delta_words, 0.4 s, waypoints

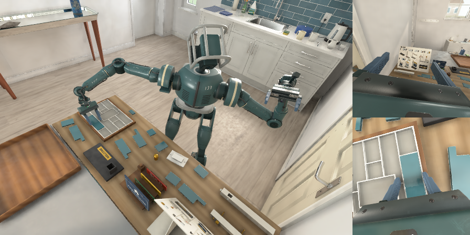R -448 901 831, 40 84 -36, -67 0 -74, 58. L 515 481 615, -52 7 -85, -83 18 52, 110. Base. Camera 936, 7 70 71, 100 -9 0

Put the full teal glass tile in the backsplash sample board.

R left 2 up 5 near 3 tipaway 0 open 2 L left 1 near 1 tipaway 0 B500500500
